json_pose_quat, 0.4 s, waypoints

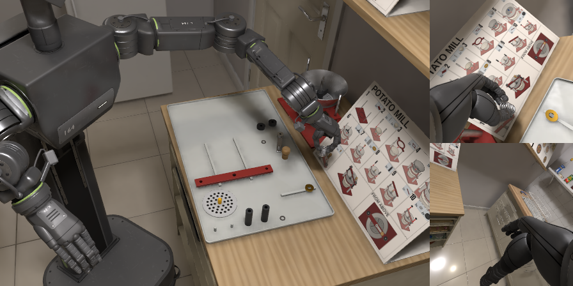R 401 -299 318, 0 0 -100, 100 0 0, 81, tips 13 -10 103, 18 89 104, 3 90 105, -11 90 102, -24 88 86. L 643 377 139, 1 0 -100, -90 -44 -1, 14, tips 13 -26 104, 20 -51 105, 5 -53 105, -8 -34 48, -18 -34 43. Base. Camera 848 -521 1012, -38 60 -70, 84 54 0
{"right": {"position": [0.401, -0.299, 0.318], "rotation": [0.001, -0.707, -0.707, 0.001], "gripper": 0.081, "thumb": [0.013, -0.010, 0.103], "index": [0.018, 0.089, 0.104], "middle": [0.003, 0.090, 0.105], "ring": [-0.011, 0.090, 0.102], "little": [-0.024, 0.088, 0.086]}, "left": {"position": [0.643, 0.377, 0.139], "rotation": [0.002, -0.850, 0.528, -0.002], "gripper": 0.014, "thumb": [0.013, -0.026, 0.104], "index": [0.020, -0.051, 0.105], "middle": [0.005, -0.053, 0.105], "ring": [-0.008, -0.034, 0.048], "little": [-0.018, -0.034, 0.043]}, "base": [0.000, 0.000, 0.000]}

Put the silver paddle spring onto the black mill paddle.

{"right": {"rotation": [0.000, -0.707, -0.707, 0.001]}, "left": {"position": [0.600, 0.471, 0.190], "rotation": [0.001, -0.840, 0.543, 0.002], "gripper": 0.001, "thumb": [0.014, -0.036, 0.101], "index": [0.019, -0.047, 0.104], "middle": [0.005, -0.048, 0.103], "ring": [-0.008, -0.035, 0.047]}}
